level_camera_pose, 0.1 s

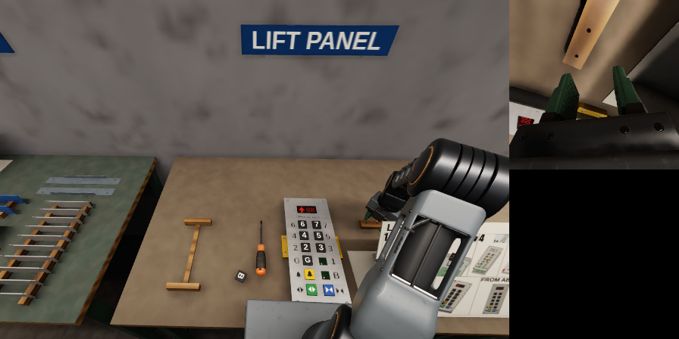R 421 680 412, 0 100 0, 62 0 -79, 46. Base. Camera 758, 0 72 70, 100 0 0
R605670353500600500562500421046 B500500500

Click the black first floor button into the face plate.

R621670355501600500538500408046
